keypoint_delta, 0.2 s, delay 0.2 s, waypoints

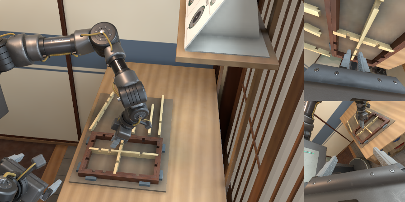R -272 691 552, 10 59 80, 84 38 -38, 110. L -115 940 902, -42 90 6, -4 5 -100, 22. Base. Camera 1804, 2 63 78, 100 -3 0

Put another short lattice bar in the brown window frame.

R501500500499500501499500501 L509486554560520533519500521 B500500500
